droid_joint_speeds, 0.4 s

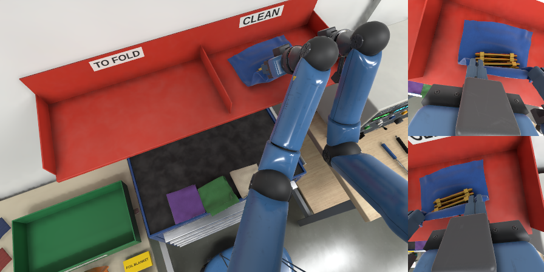R joints 15 44 109 12 -112 -8, 668 -332 413, 67 2 -74, 3 -100 0, 5. L joints -43 61 70 -27 -102 34, 652 -184 412, 61 4 -79, 7 -100 0, 4. Torso joints 844. Base. Camera 244 177 991, 42 -15 -90, -38 -93 -2

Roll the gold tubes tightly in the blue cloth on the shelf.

[-0.03, 0.13, -0.21, -0.05, -0.04, -0.02, 0.95, 0.07, 0.17, -0.29, 0.13, 0.00, 0.02, 0.95, 0.000, 0.000, 0.000, 0.000]
